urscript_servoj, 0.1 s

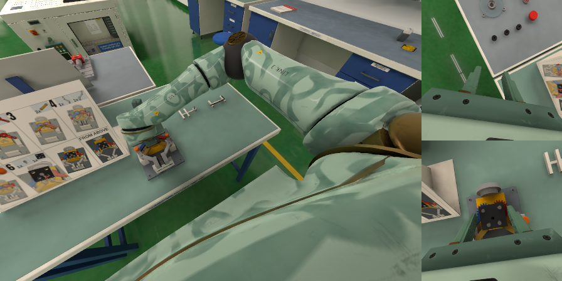R joints 95 10 -111 98 -152 85 75, 512 0 82, 51 1 -86, 1 -100 0, 63. L joints 106 119 -89 126 -143 104 26, 279 596 231, 29 36 -89, 79 -61 1, 44. Torso joints 353. Base. Camera 121 -37 527, 47 -29 -83, -52 -85 0
servoj([1.6556, 0.1765, -1.9354, 1.7090, -2.6493, 1.4780, 1.3169]) # right
rq_move(110) # right
servoj([1.8415, 2.0765, -1.5449, 2.2009, -2.5036, 1.8081, 0.4518]) # left
rq_move(153) # left
set_torso([0.353])
set_base([0.000, 0.000, 0.0000])

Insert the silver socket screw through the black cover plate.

servoj([1.6967, 0.2021, -1.9115, 1.7304, -2.6001, 1.4939, 1.2752]) # right
servoj([1.8412, 2.0761, -1.5444, 2.2018, -2.5041, 1.8090, 0.4523]) # left
set_base([0.000, 0.000, -0.0001])
